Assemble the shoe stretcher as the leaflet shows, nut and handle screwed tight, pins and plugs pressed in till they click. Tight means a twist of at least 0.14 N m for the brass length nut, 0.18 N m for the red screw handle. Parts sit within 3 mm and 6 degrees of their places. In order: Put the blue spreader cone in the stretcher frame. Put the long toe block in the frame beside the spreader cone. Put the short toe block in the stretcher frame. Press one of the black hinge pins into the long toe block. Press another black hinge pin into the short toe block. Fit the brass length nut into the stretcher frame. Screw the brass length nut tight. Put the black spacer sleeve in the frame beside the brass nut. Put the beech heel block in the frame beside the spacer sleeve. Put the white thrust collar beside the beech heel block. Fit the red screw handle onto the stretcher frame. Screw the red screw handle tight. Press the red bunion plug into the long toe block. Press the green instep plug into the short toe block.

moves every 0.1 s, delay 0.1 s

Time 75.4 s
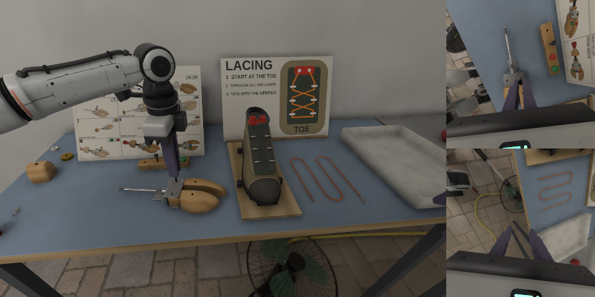C536 R595575301513594532529466590048e637527226 L469591346500600500506500600011e412532298 E504536

L500517500
L500516500
L500517500
L500516500
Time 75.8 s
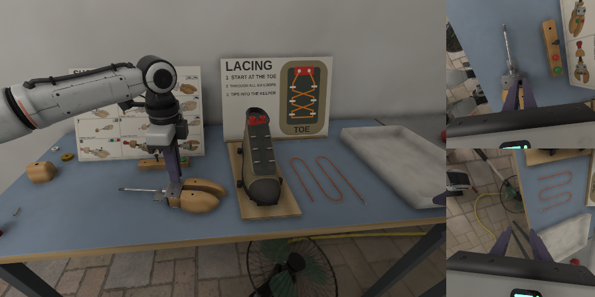C536 R595575301513594532529466590048e637527227 L469596346500600500505500600011e411534298 E504536

L500515500
L500512500
hold
hold
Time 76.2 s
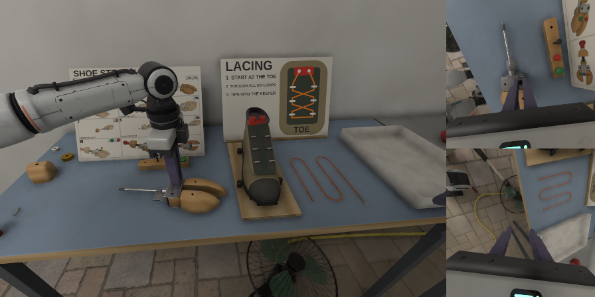C536 R595575301513594532529466589048e637527227 L469598346500600501505499600011e411536298 E504536

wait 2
L500507500499500500512
L500503499
L500502499
hold
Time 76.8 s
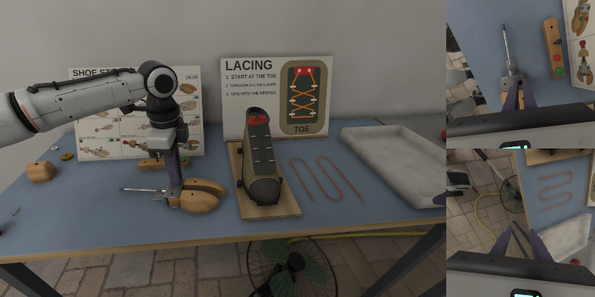C536 R595575301513594531529466590048e637527226 L469597346500600500505500600011e411535298 E504536

hold
L500500500
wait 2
L499485502500500500505
L496472506500499500500
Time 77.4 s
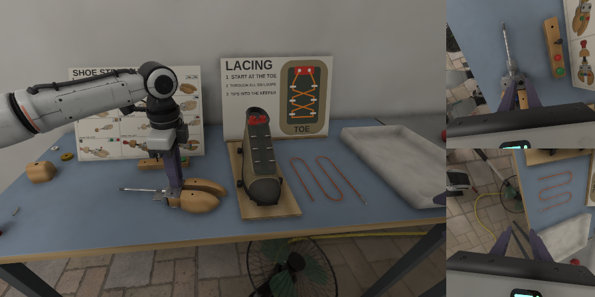C536 R595575301513594532529466590048e637527226 L469598345500600500505500600023e411536298 E504536

L485476520500490500500
L473489536500479500500e508492502
L466496546500474500500e514495504
L464497548500474500500e523497507
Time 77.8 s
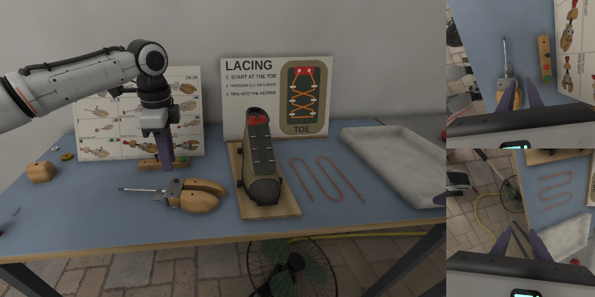C536 R595575301513594532529466590048e637527226 L462589354501600500489501599028e414531298 E504536

L469498541501478501500
L476498531501483501500
L487499518501491501500
hold
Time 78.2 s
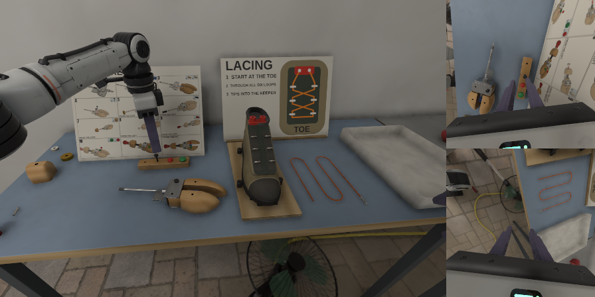C536 R595575301513594532529466590048e637527226 L449588371501600499457501590028e425531301 E504536

hold
hold
hold
L499513501
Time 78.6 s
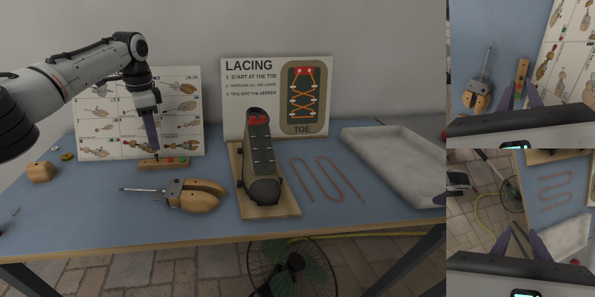C536 R595575301513594532529466590048e637527226 L448588373500600500455500589028e427531302 E504536

L499525501
L499524500
L500513500
L500505500
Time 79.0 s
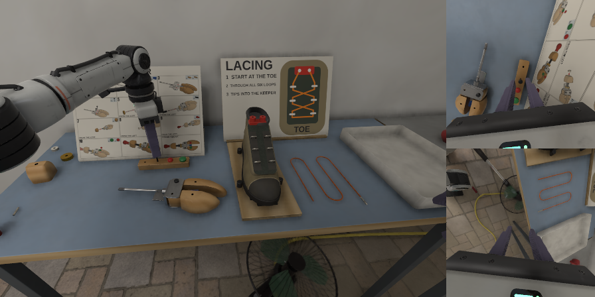C536 R595575301513594531529466590048e637527226 L448595373500600500455500589028e425534302 E504536

L500502500
hold
hold
hold
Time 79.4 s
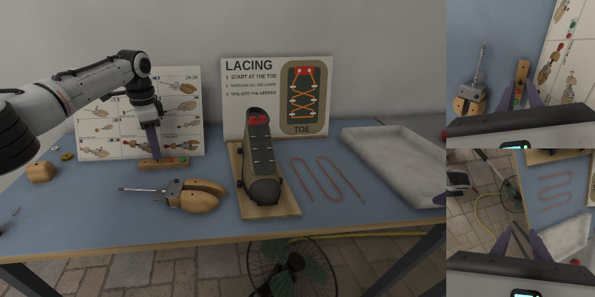C536 R595575301513594532529466590048e637527226 L448597373500600500455500589028e425535302 E504536

L500500500500500500472
hold
hold
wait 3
L500495500
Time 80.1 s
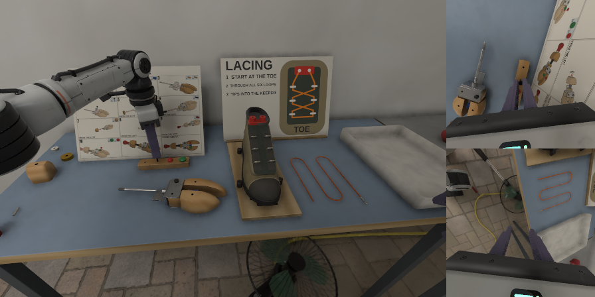C536 R595575301513594532529466590048e637527226 L448597373500600500455500589011e425535302 E504536

L500486499
L504481494500502500500
L509483485500506500500
L514487472500511500500e472492492
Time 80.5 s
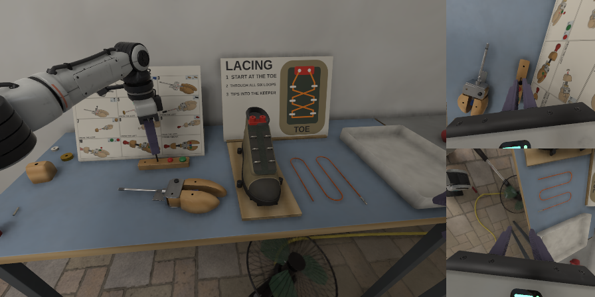C536 R595575301513594531529466590048e637527226 L448592372500600500456500590011e424533301 E504536

L520488460500515500500e467491488
L525489452499518499500
L527489448498520499500
L526489450498519500500
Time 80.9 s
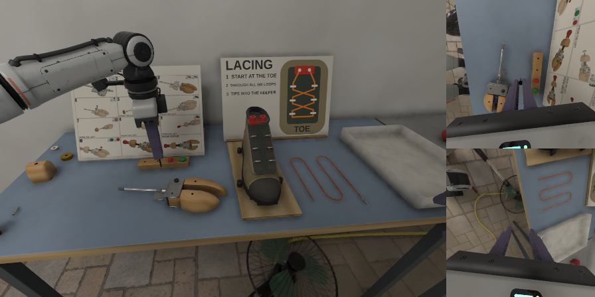C536 R595574301513594531529466590048e637527226 L457586356500600501476499597011e411529297 E504536

L524490454499517500500
L519495464499514499500
L511504479498509499500
L505508491498504500500
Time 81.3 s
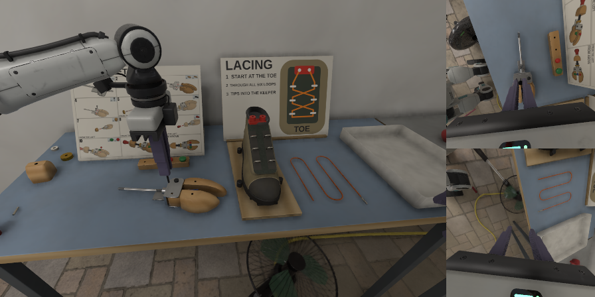C536 R595574301513594532529466590048e637527226 L467582337500600501502499600011e406529294 E504536

L503505497
hold
hold
hold
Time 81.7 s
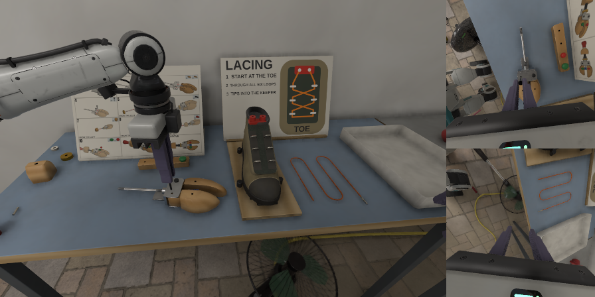C536 R595574301513594532529466590048e637527226 L468584335500600500505500600011e406530295 E504536

hold
L500506500e498499499
L500512500
L500512500
L500509500
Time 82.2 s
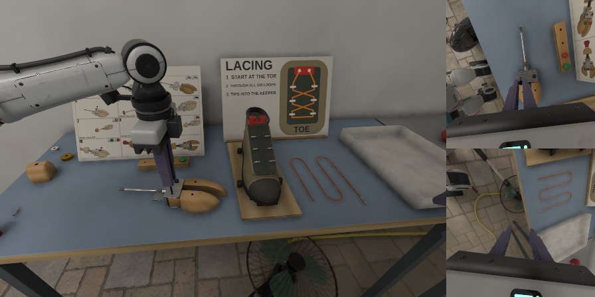C536 R595575301513594532529466590048e637527226 L468588335500600499505500600011e406530295 E504536

L500505500
hold
hold
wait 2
L500507500
